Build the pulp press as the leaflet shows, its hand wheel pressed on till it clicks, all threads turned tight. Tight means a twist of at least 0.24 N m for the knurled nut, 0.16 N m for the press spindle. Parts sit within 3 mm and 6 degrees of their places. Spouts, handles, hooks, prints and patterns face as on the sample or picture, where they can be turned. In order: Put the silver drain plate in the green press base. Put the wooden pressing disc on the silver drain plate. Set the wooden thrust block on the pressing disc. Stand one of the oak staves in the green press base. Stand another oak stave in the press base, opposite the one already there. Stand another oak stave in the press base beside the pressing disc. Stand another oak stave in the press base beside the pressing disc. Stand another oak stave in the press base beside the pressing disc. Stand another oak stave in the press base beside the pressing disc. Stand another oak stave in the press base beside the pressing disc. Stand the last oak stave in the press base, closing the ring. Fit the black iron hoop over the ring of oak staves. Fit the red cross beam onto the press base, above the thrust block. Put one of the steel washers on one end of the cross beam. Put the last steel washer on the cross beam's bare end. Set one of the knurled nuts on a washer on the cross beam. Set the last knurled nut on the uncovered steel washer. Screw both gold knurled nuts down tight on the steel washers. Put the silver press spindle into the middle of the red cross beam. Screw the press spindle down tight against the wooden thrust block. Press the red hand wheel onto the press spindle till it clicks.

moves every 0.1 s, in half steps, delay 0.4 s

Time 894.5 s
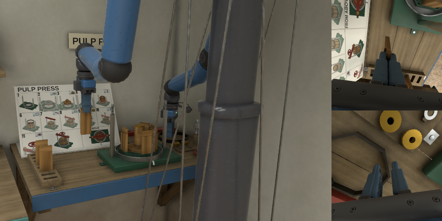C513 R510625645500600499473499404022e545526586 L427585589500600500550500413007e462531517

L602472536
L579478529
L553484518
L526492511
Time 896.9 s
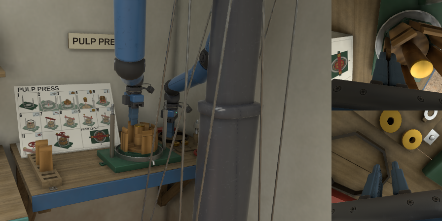C513 R510625645500600499473499404022e545526586 L470601604500600500550500413007e472530524

L501500498500500500511
hold
hold
hold
L500488500
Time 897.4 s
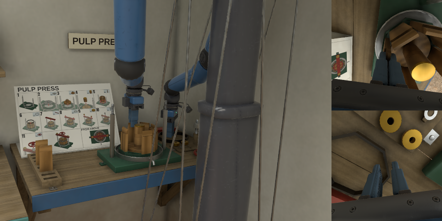C513 R510625645500600499473499404022e545526586 L470603604500600501550500413007e472530525

L500468500
L494458498500506500500
L488462493500514500500
L472470479500532500500
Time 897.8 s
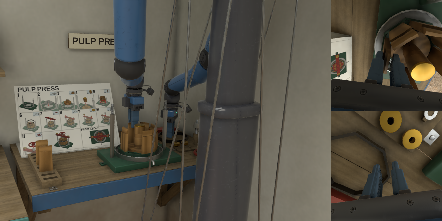C513 R510625645500600499473499404022e545526586 L470603603500600500550500413018e472530524

L450474464498556499500
L431480452498574499500
L424484444500586500500
L422490439500592500500
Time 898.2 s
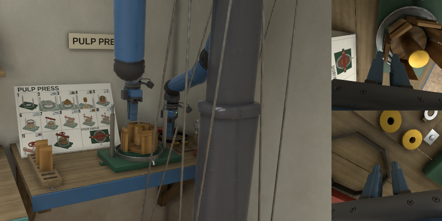C513 R510625645500600499473499404022e545526586 L468594602500600501542501409018e472530523

L423494435499594502500
L427500432499592502500
L429506431499592502500
L434508431499590502500
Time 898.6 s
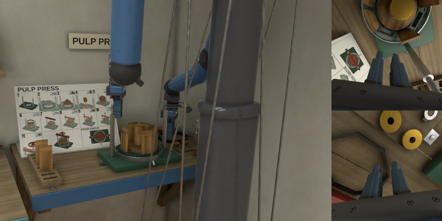C513 R510625645500600499473499404022e545526586 L453590591501600500486500401018e469533514

L436510430500590500500
L437514428500590500500
L437516428499590502500
L437514428499590502500
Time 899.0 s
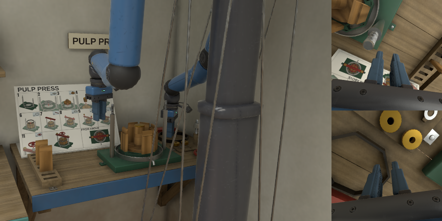C513 R510625645500600499473499404022e545526586 L437591577500600500426501433018e469534504

L436514430499590502500
L436514430499590502500
L437516428499590502500
L437520432499588502500
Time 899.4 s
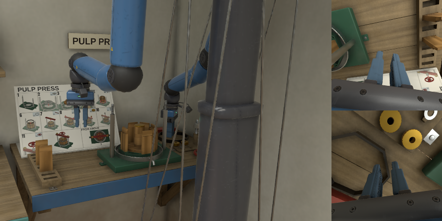C513 R510625645500600499473499404022e545526586 L423594561501600500400501494018e471535498

L440522436499582502500
L453518452499564502500
L467514469499542502500
L482508486499522502500
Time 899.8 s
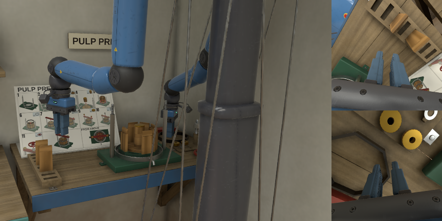C513 R510625645500600499473499404022e545526586 L409597545501600500419500558018e472535496

hold
hold
L503514499
L503528499498500499500
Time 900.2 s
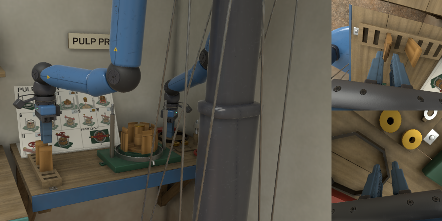C513 R510625645500600499473499404022e545526586 L400600536500600500449500586018e470535497

L502534501
L500532500
L500520500
hold
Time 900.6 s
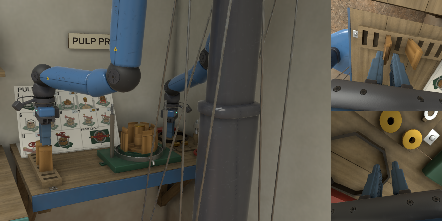C513 R510625645500600499473499404022e545526586 L401603536500600500450500587018e470535497

hold
L500498500502500501482
hold
hold
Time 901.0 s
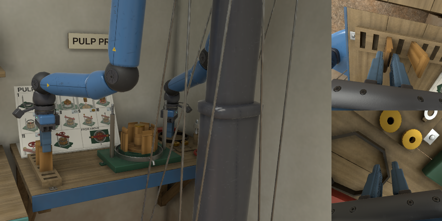C513 R510625645500600499473499404022e545526586 L400608536500600499451501587018e469535498

hold
hold
hold
hold
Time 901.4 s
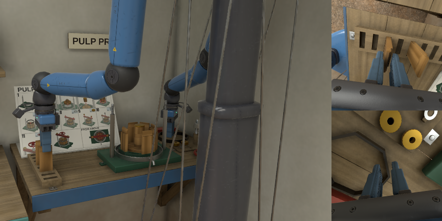C513 R510625645500600499473499404022e545526586 L400608536500600500451500587009e469535498

hold
L501482498
L503464499
L506456502500496500500
L514458508498488499500
L532460516498470499500
L554464527500450500500
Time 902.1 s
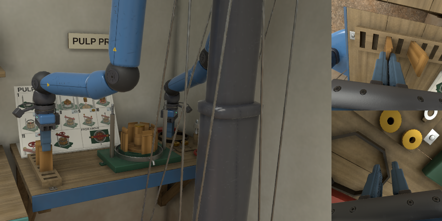C513 R510625645500600499473499404022e545526586 L400607536500600500451500587007e469535497

L574464535500432500500
L587462541500420500500
L591464542500416500500
L586466543503418499500
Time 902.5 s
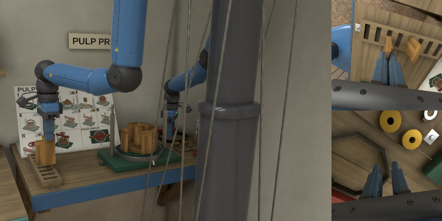C513 R510625645500600499473499404022e545526586 L404597538500600499441501581007e472535496

L584466542503418499500
L586466543501418498500
L586466543501420498500
L586468543501420498500
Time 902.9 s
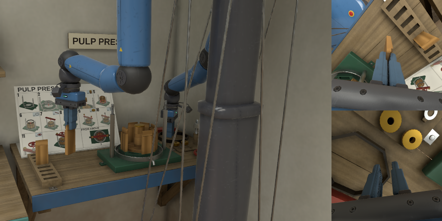C513 R510625645500600499473499404022e545526586 L422589546499600499407500536007e478534490

L588468543501418498500
L588468543501418498500
L586470543501420498500
L581476545501424498500
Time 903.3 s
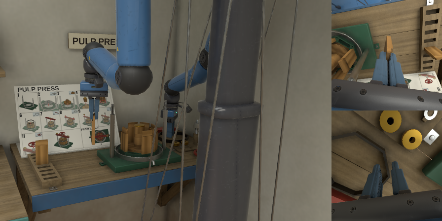C513 R510625645500600499473499404022e545526586 L441582555499600500403499476007e478534486

L575482544501430498500
L559490540501446498500
L541496532500464500500
L521500517500480500500
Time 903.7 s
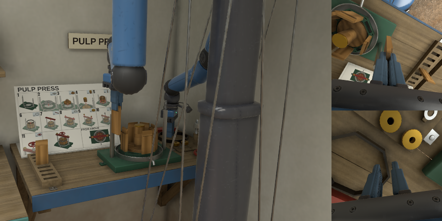C513 R510625645500600499473499404022e545526586 L460575565500600500434500424007e474534488

L506500507
hold
L500498500
hold
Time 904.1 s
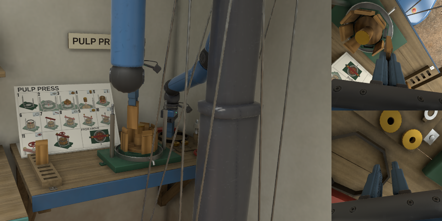C513 R510625645500600499473499404022e545526586 L473573573500600500470499405007e473535496

L500514500
L500536500
L500556500
L500566500
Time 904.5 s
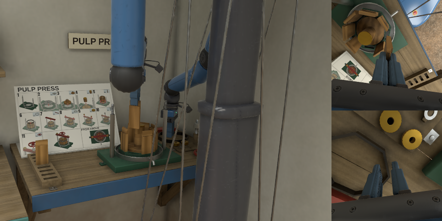C513 R510625645500600499473499404022e545526586 L473573574500600500473500404007e473535496

L501570498
L501572498
L500560500
L500542500
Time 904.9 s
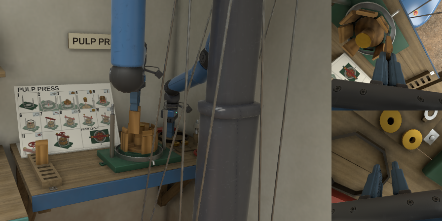C513 R510625645500600499473499404022e545526586 L473580574500600500473500404007e473535495

L500528500
L500522500
L500520500
L500518500
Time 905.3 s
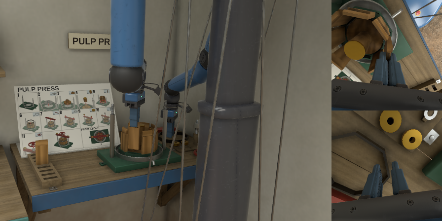C513 R510625645500600499473499404022e545526586 L473595574500600500473500404007e473535494

L500512500
L500504500
hold
hold
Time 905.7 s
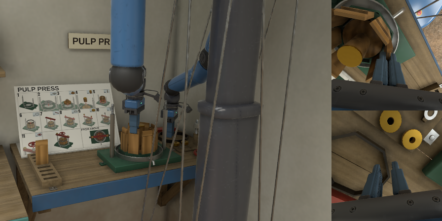C513 R510625645500600499473499404022e545526586 L473601574500600500473500404007e473535494

L500500500500500500511
hold
hold
hold
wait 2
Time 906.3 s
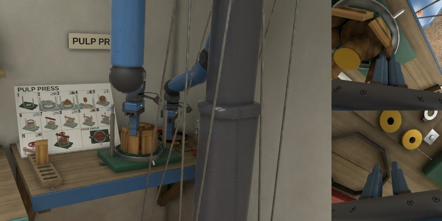C513 R510625645500600499473499404022e545526586 L473603574500600500473500404007e473535494

L501494498
L501476498
L497458497
L488454488500496500500
L470458474500488500500
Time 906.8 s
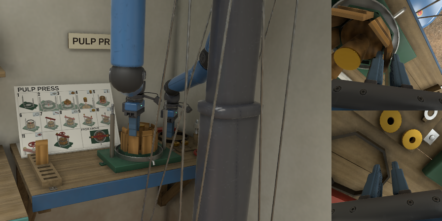C513 R510625645500600499473499404022e545526586 L473603574500600500473500404018e473535494

L441466456500480500500
L413476444500474500500
L396490448500470500500
L388500457499468502500
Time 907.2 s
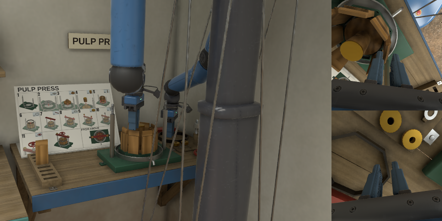C513 R510625645500600499473499404022e545526586 L472595573500600500474500403018e473535493

L383510468499468502500
L381514478499468502500
L379518484499468502500
L378520486499468502500
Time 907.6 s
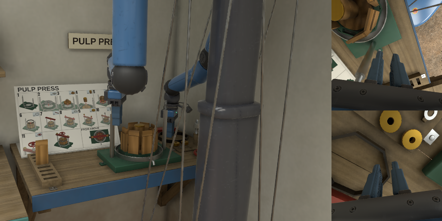C513 R510625645500600499473499404022e545526586 L455590562501600501493501400018e476534485

L377520483499468502500
L380520482499468502500
L384522482499470502500
L396522484499474502500
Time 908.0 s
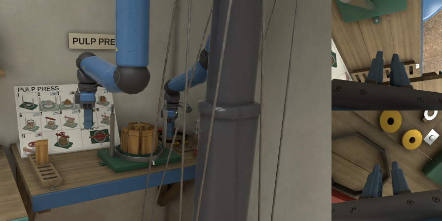C513 R511625645500600499473499404022e545526586 L430593557501600500517500401018e476534491

L423520487499480502500
L452514491499486502500
L476508496
hold
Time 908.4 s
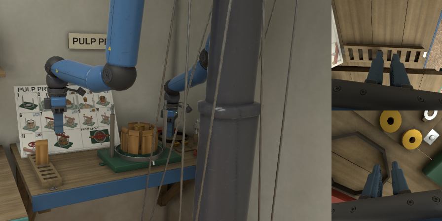C513 R510625645500600499473499404022e545526586 L404597553501600500540500408018e465534502

hold
L503514499
L501528498
L500534500
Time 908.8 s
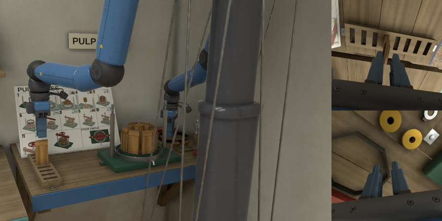C513 R510625645500600499473499404022e545526586 L392601551500600500549500413018e458533506

L500532500
L500520500
hold
hold
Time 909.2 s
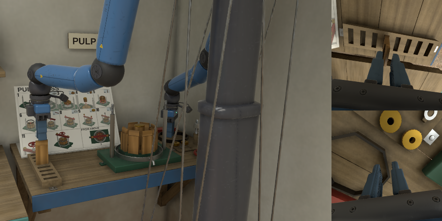C513 R511625645500600499473499404022e545526586 L392604550500600500549500413018e457533506

L500498500502500501482
hold
hold
hold
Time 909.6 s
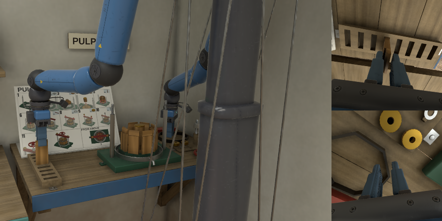C513 R510625645500600499473499404022e545526586 L392608550500600500549500413018e457532506

hold
hold
L500480500
L502460501
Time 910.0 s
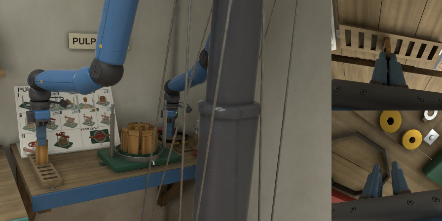C513 R510625645500600499473499404022e545526586 L392608550500600501549501413007e457533506

L511452505500496500500
L524452515498492499500
L551456532498484499500
L576458551500476500500
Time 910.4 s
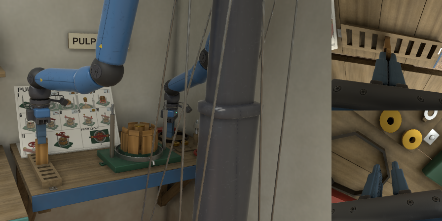C513 R510625645500600499473499404022e545526586 L392605551499600501549501413007e457533506

L590460559500472500500
L596458562501468498500
L597460563501468498500
L597462564503468499500
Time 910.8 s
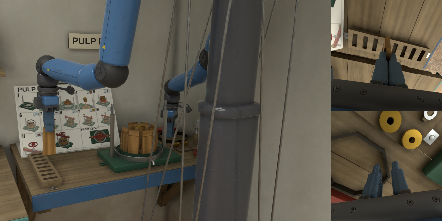C513 R510625645500600499473499404022e545526586 L400595556499600500557500418007e461533505

L597462564503468499500
L597462563501468498500
L598462565501468498500
L598462565500468500500
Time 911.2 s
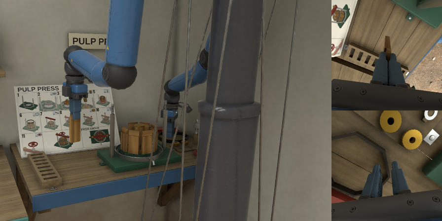C513 R511625645500600499473499404022e545526586 L421586570499600500574501433007e467534504

L599466559500468500500
L593472552501470498500
L574482535501478498500
L552492520499484497500
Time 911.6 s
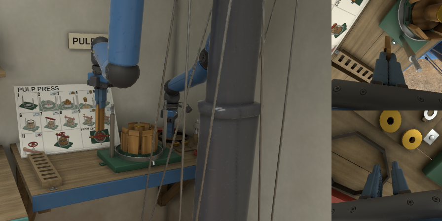C513 R510625645500600499473499404022e545526586 L442578583499600500588501453007e468534508

L526496511
L507498503
L500500500
hold
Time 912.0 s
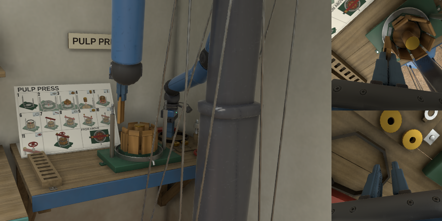C513 R511625645500600499473499404022e545526586 L460573593499600500596501471007e470532515

R500502500 L500504500
R500512500 L500520500502498501500
R500520500503500499500 L498540499
R498526499 L498558499
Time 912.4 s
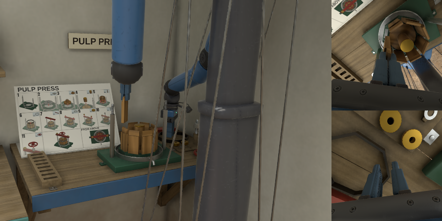C513 R510625645500600499473499404022e545526586 L462573594500600500596500473007e471532516

R498524499500500500500 L500570500
R500514500 L500574500
L500568500
L500552500
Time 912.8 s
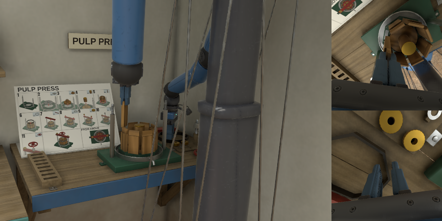C513 R510628645500600500474500404022e544525587 L462579594500600500597500474007e471532515

L501538498
L501528498
L500522500
L500518500499500502500
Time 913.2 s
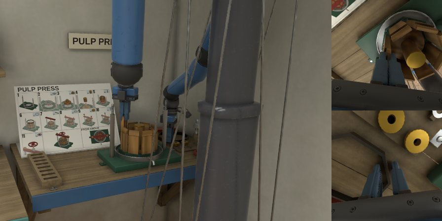C513 R510631645500600500473500404022e542523591 L462594594500600500597500474007e471533514

L500516500
L500510500
hold
hold
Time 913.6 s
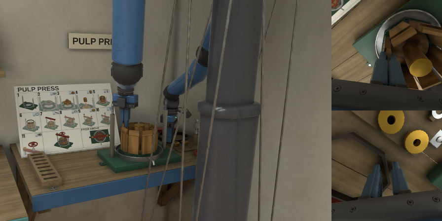C513 R510631645500600500473500404022e542523591 L462601594499600500597501474007e471533514

R500500500500500500478
L500500500
hold
R500498500
hold
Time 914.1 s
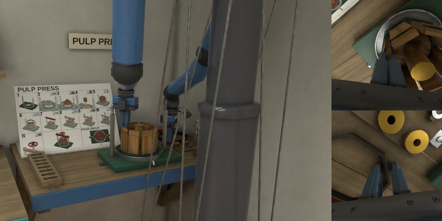C513 R510631645500600500473500404022e542523591 L462603594499600500597501474007e471533515

hold
hold
hold
L500500500500500500511
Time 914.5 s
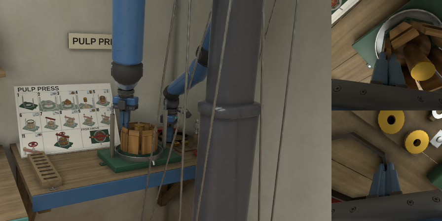C513 R510631645500600500473500404004e542523591 L462603594499600500597501474007e471533515

hold
hold
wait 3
R500488500 L500488500
R498470499 L500468500
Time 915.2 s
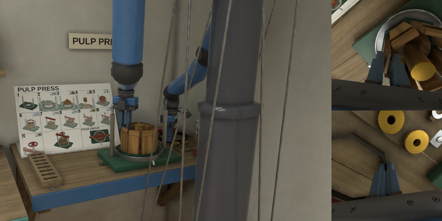C513 R510631645500600500473500404004e542523591 L462603594499600500597501474018e471533515

R488450486 L495456496500506500500
R472434464500496500500 L486456492500514500500
R457422443500492500500 L464458483500532500500
R444422431499492502500 L439462470500556500500
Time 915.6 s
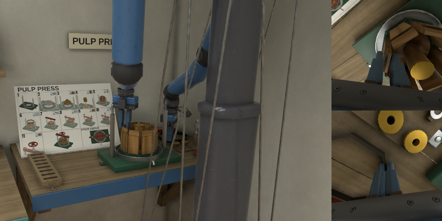C513 R510629645500600499473499404004e543523590 L462601594499600500597501474018e471533515

R442428426499492502500 L423464457500574500500
R443432428499492502500 L418466446498584499500
R444436433497492501500 L420468438498588499500
R445440434497492501500 L422470433500588500500
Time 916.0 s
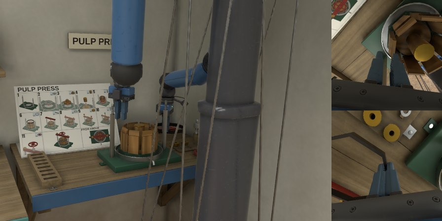C513 R503615636500600499477499403004e547529577 L456591591499600501590501456018e470533513

R444442431499492502500 L424472427499588502500
R447450426499494502500 L427472426499588502500
R449460420497496501500 L429474427497586501500
R451472414 L431476427497586501500
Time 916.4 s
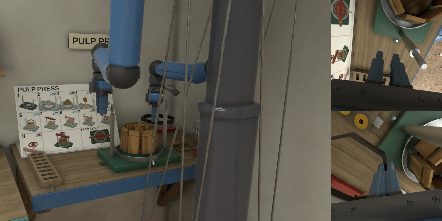C513 R491600620499600497482497402004e549532567 L439584579500600501547501412018e469534506

R457484410 L430474429500586500500
R466492405497504501500 L430474429500584500500
R476498397497512501500 L433476433497580501500
R487502397498516499500 L439478440497574501500
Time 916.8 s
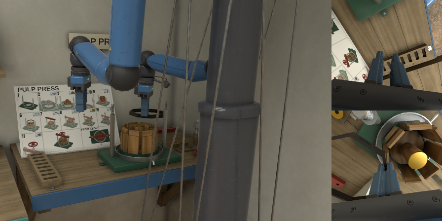C513 R480591603498600496486496401004e548532563 L423578563500600501483501401018e470534500

R494504417498516499500 L455482453499556502500
R496506446498512499500 L471488471499536502500
R499504476 L486496487497518501500
R500500494 L494500498
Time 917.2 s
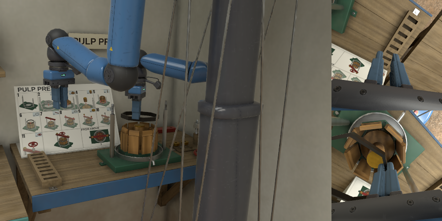C513 R474590582498600495481494402004e549533558 L408573548501600501429501429018e468534499

L499500502500500500500
hold
L501498498
R500500500
